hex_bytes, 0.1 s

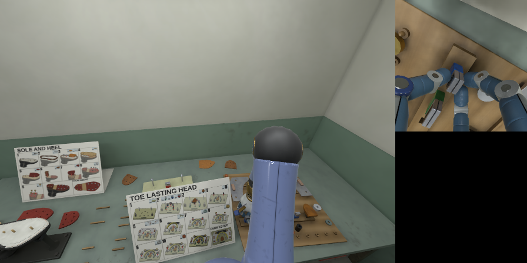R 234 754 405, 0 100 0, -8 0 100, 14, tips 0 -22 146, 9 5 147, -10 6 147. Base. Camera 808, 0 56 83, 100 0 0

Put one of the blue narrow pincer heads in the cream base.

800800800800800800EDB800800800800800800800800800800800800
